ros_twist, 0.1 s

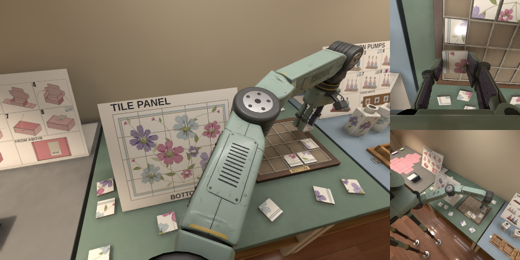R 644 -540 76, -1 1 -100, -8 100 1, 47. Base. Camera 237 -19 513, 72 -17 -68, -23 -97 0

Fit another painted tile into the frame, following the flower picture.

twist: {linear: {x: 0.004, y: -0.007, z: -0.078}, angular: {x: 0.04, y: 0.04, z: -0.12}}
gripper: {position: 0.044}
cmd_vel: {linear: {x: 0.000, y: 0.000}, angular: {z: 0.00}}
